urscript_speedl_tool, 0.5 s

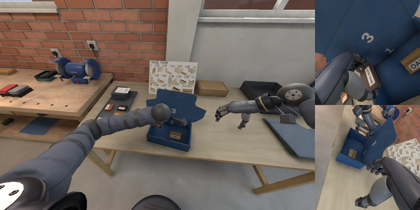R 336 399 305, 0 100 0, -86 0 51, 80, tips 15 -1 125, 21 94 126, 4 94 126, -13 95 122, -28 96 107. L 11 493 385, -23 97 6, -27 0 -96, 67, tips 16 -8 124, 20 -90 125, 3 -90 125, -12 -86 121, -27 -89 109. Base. Head 11 43. Camera 617, 0 68 73, 100 0 0

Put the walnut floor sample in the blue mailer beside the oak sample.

speedl(in_tool([0.000, 0.000, 0.000, 0.00, 0.00, 0.00]), a=5) # right
rq_move(44) # right
set_thumb([0.000, 0.000, 0.000]) # right
set_index([0.000, 0.000, 0.000]) # right
set_middle([0.000, 0.000, 0.000]) # right
set_ring([0.000, 0.000, 0.000]) # right
set_little([0.000, 0.000, 0.000]) # right
speedl(in_tool([0.092, 0.001, 0.020, 0.00, 0.00, 0.00]), a=5) # left
rq_move(115) # left
set_thumb([0.001, -0.003, 0.001]) # left
set_index([0.002, 0.000, 0.000]) # left
set_middle([0.002, -0.001, 0.002]) # left
set_ring([-0.002, 0.002, 0.000]) # left
set_little([0.000, 0.000, 0.000]) # left
set_base([0.000, 0.000, 0.000])
set_head([0.00, 0.00])
